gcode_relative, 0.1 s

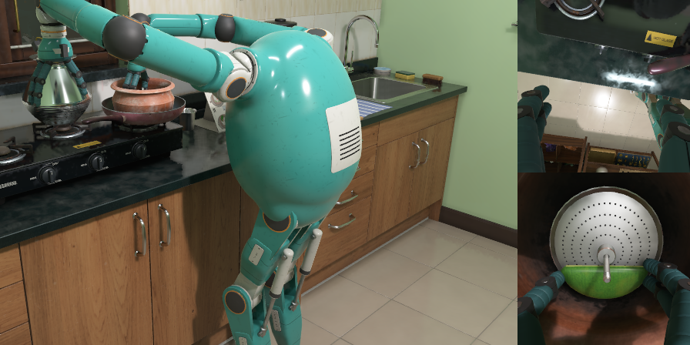R 494 117 198, 9 3 -100, -38 92 -1, 96, tips 0 -57 146, 12 56 147, -12 56 147. L 353 509 298, 0 0 -100, 0 -100 0, 126, tips 0 75 145, 12 -74 147, -12 -74 147. Base. Camera -912 1399 661, 54 -76 -36, -81 -59 3

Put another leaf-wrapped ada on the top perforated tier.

T1 G91 G1 X0.0 Y0.0 Z0.0 A0.0 B0.0 C0.7 S81.9
T1 M100 (thumb) 0.0 -4.5 -0.5
T1 M100 (index) 0.0 3.0 -0.5
T1 M100 (middle) 0.0 3.5 -0.5
